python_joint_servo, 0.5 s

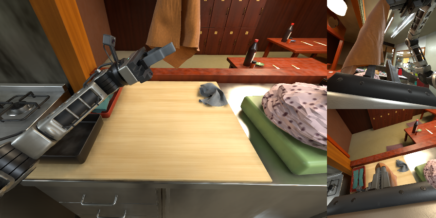R joints 154 12 -106 78 101 -81 66, 479 -33 514, 81 -5 -58, -6 -100 0, 2. L joints 52 26 -46 89 -14 49 91, 467 -15 320, -10 -86 50, -99 11 0, 27. Torso joints 474. Base. Head 0 40. Camera 125 0 415, 77 0 -64, 0 -100 0
right.servo_j([2.694, 0.212, -1.853, 1.365, 1.766, -1.417, 1.145])
right.gripper.move(0.002)
left.servo_j([0.911, 0.451, -0.803, 1.550, -0.243, 0.860, 1.596])
left.gripper.move(0.027)
torso.move(0.474)
base.move(0.000, 0.000, 0.000)
head.move(-0.001, 0.697)

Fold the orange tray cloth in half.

right.gripper.move(0.003)
left.servo_j([0.916, 0.447, -0.806, 1.542, -0.242, 0.868, 1.599])
left.gripper.move(0.020)
